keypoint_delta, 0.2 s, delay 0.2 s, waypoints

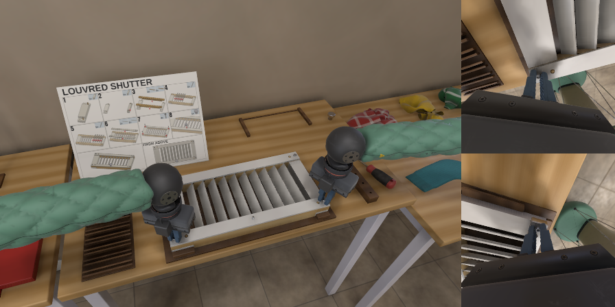R 273 675 508, 0 100 0, 72 0 -69, 10. L -140 675 387, 0 100 0, 97 0 -24, 10. Base. Camera 736, 0 70 72, 100 -1 0

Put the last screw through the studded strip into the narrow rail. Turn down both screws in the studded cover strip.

R500501500515501498485501501 L500500500485500492513500505 B500501500
